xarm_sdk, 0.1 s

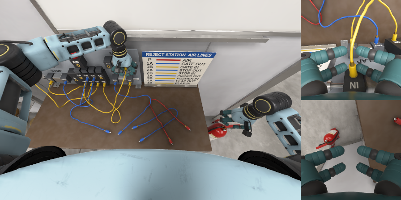R 288 -386 131, 0 0 -100, 29 96 0, 20, tips 19 -18 109, 19 18 109, -19 18 109, -19 -18 109. L 523 141 209, 0 0 -100, 8 100 0, 12, tips 19 15 109, 19 -14 108, -19 -14 109, -19 17 108. Base. Head 1 62. Camera 117 1 678, 47 1 -88, 2 -100 0
right.set_servo_cartesian([288.0, -385.8, 131.1, 179.9, 0.0, 163.1])
right.set_gripper_position(149)
right.move_thumb(18.6, -17.9, 109.1)
right.move_index(18.6, 17.9, 108.9)
right.move_middle(-18.6, 17.9, 108.9)
right.move_ring(-18.6, -17.8, 109.0)
left.set_servo_cartesian([522.6, 140.6, 208.5, -179.9, -0.1, 175.4])
left.set_gripper_position(93)
left.move_thumb(18.6, 14.9, 108.9)
left.move_index(18.6, -13.5, 108.2)
left.move_middle(-18.6, -14.1, 108.7)
left.move_ring(-18.6, 17.2, 108.0)
base.move(0.0, 0.0, 0.0)
head.move(1.3, 61.8)

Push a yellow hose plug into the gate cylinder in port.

right.set_servo_cartesian([288.3, -386.3, 130.8, 179.9, 0.0, 163.1])
right.set_gripper_position(155)
right.move_thumb(18.6, -18.4, 108.6)
right.move_index(18.6, 18.2, 109.1)
right.move_middle(-18.6, 18.2, 109.1)
right.move_ring(-18.6, -18.3, 109.1)
left.set_servo_cartesian([521.9, 140.1, 207.7, -180.0, -0.2, 175.2])
left.set_gripper_position(172)
left.move_thumb(18.6, 18.9, 108.9)
left.move_index(18.6, -18.5, 109.2)
left.move_middle(-18.6, -19.1, 108.7)
left.move_ring(-18.6, 18.5, 109.2)
base.move(-0.1, 0.0, 0.0)
